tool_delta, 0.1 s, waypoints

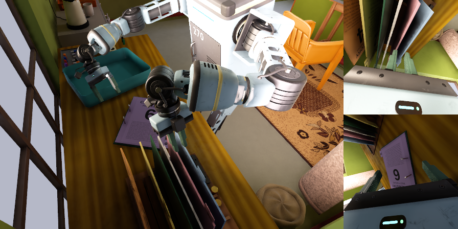R -277 659 736, 47 74 -48, -79 59 14, 110. L 36 524 367, 27 93 -26, 83 -9 55, 20. Base. Camera 813, 2 73 68, 100 -2 0

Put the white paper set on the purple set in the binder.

R499500500500500500500 L478465516510490514500 B500500500
